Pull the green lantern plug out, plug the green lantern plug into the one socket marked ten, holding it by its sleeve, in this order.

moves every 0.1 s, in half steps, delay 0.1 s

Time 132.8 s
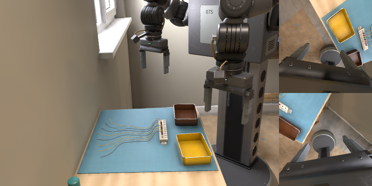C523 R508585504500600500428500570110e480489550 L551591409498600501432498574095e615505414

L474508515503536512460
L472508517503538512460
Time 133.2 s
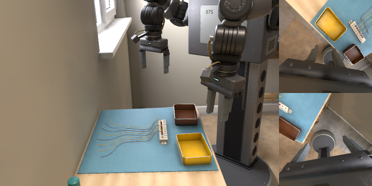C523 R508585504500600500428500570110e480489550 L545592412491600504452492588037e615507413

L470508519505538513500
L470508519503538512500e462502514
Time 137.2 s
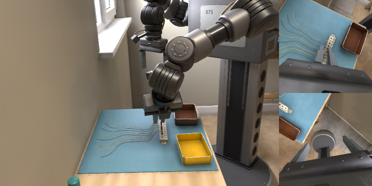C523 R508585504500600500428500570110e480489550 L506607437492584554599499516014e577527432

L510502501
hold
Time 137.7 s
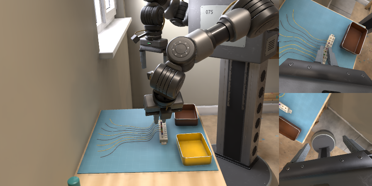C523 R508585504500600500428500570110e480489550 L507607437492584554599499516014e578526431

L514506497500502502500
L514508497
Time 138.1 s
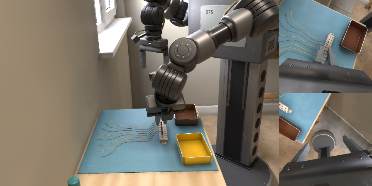C523 R508585504500600500428500570110e480489550 L508608436492584554599500515014e579526430

L507518493
L507518493
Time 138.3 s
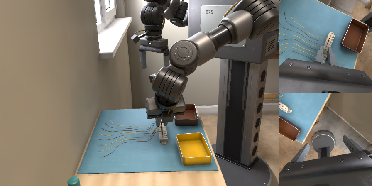C523 R508585504500600500428500570110e480489550 L508610436492584554599500515014e579527430

L507516491
L507514495
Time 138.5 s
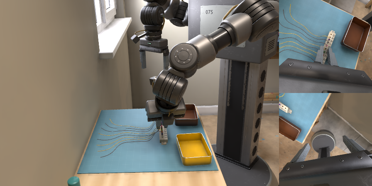C523 R508585504500600500428500570110e480489550 L509612435492584554599500515014e578529430

L506512499
L506508501
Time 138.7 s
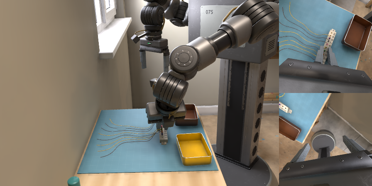C523 R508585504500600500428500570110e480489550 L509613434492584554599500515014e578530430

hold
hold
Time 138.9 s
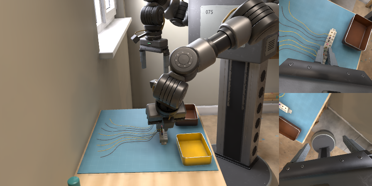C523 R508585504500600500428500570110e480489550 L509613434492584554599500515014e578531430

L506502501500500500495
hold
L506502503
L506500503500500500497
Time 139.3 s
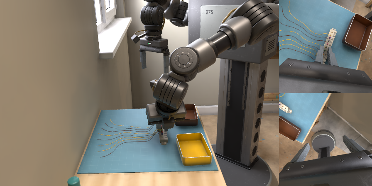C523 R508585504500600500428500570110e480489550 L509613434492584554599500515012e578531431

L508500503500500500497
hold
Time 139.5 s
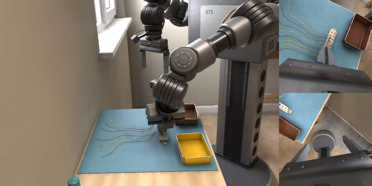C523 R508585504500600500428500570110e480489550 L509613434492584554599500515007e578531431

hold
hold
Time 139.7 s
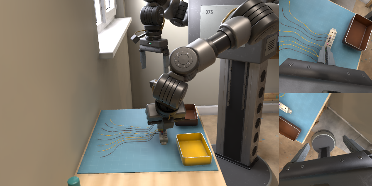C523 R508585504500600500428500570110e480489550 L508613434492584554599500515004e578531430

L508500503500500500497
hold
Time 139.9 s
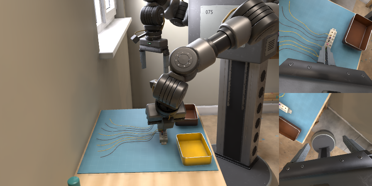C523 R508585504500600500428500570110e480489550 L508613434492584554599500515004e578531430

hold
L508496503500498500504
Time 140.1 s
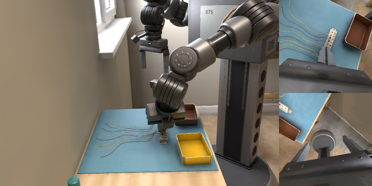C523 R508585504500600500428500570110e480489550 L508613434492584554599501515004e578531430

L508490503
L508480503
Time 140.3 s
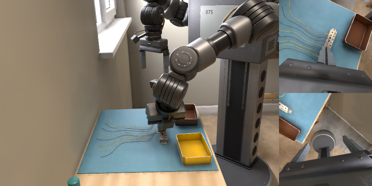C523 R508585504500600500428500570110e480489550 L508613434491584553599501515004e578530430

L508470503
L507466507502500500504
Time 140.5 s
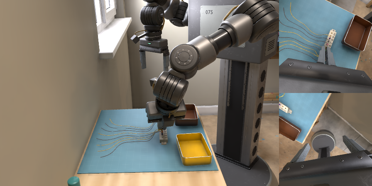C523 R508585504500600500428500570110e480489550 L509611434491584554599501515005e579529430

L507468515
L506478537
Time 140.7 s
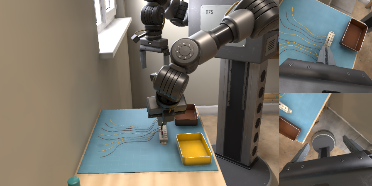C523 R508585504500600500428500570110e480489550 L509607435491584554599501515005e579527430

L506486561
L508496575e490480515
